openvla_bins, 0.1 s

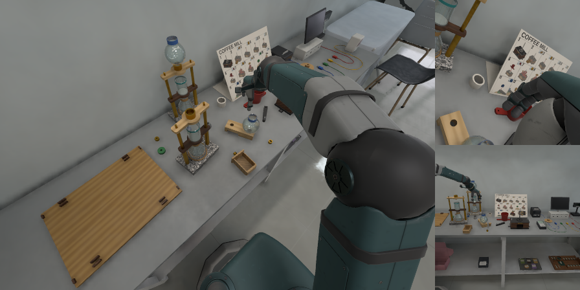R 118 -179 708, 0 54 84, -11 -84 54, 64, tips 15 7 125, 22 86 126, 4 86 125. Base. Head 50 57. Camera 788, 0 -54 -84

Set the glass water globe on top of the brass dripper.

136 133 143 128 130 132 170 128 128 128 128 128 128 128 128 128 128 128 128 128 128
